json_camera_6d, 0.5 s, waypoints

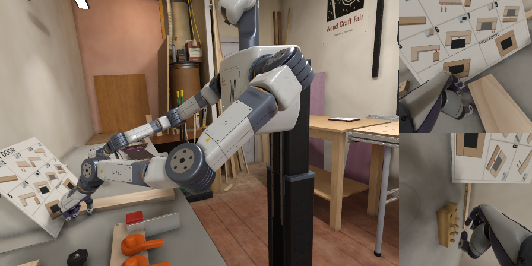R -552 165 1095, -39 47 79, -84 17 -52, 7, tips 18 31 106, 18 62 107, 6 43 74, -10 40 66, -21 39 59. L -413 281 706, 1 87 50, 98 -11 18, 19, tips 15 -23 125, 15 -70 125, 6 -43 74, -10 -40 66, -22 -39 59. Base. Camera 386, -8 -98 -18
{"right": {"position": [-0.552, 0.165, 1.095], "rotation": [0.377, 0.865, -0.331, -0.839, 0.168, -0.517], "gripper": 0.007, "thumb": [0.018, 0.031, 0.106], "index": [0.018, 0.062, 0.107], "middle": [0.006, 0.043, 0.074], "ring": [-0.010, 0.040, 0.066], "little": [-0.021, 0.039, 0.059]}, "left": {"position": [-0.413, 0.281, 0.706], "rotation": [-0.216, -0.487, 0.846, 0.976, -0.114, 0.184], "gripper": 0.019, "thumb": [0.015, -0.023, 0.125], "index": [0.015, -0.070, 0.125], "middle": [0.006, -0.043, 0.074], "ring": [-0.010, -0.040, 0.066], "little": [-0.022, -0.039, 0.059]}, "base": [0.000, 0.000, 0.000]}

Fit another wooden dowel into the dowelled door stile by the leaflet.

{"right": {"position": [-0.554, 0.166, 1.095], "rotation": [0.374, 0.868, -0.327, -0.837, 0.164, -0.521], "gripper": 0.007, "thumb": [0.018, 0.031, 0.106], "index": [0.018, 0.063, 0.107], "middle": [0.006, 0.043, 0.075], "ring": [-0.010, 0.040, 0.067], "little": [-0.021, 0.039, 0.059]}, "left": {"position": [-0.412, 0.282, 0.707], "rotation": [-0.216, -0.488, 0.846, 0.976, -0.113, 0.184], "gripper": 0.019, "thumb": [0.015, -0.023, 0.125], "index": [0.015, -0.070, 0.126], "middle": [0.006, -0.043, 0.074], "ring": [-0.010, -0.040, 0.065], "little": [-0.021, -0.039, 0.059]}, "base": [0.000, 0.000, 0.000]}
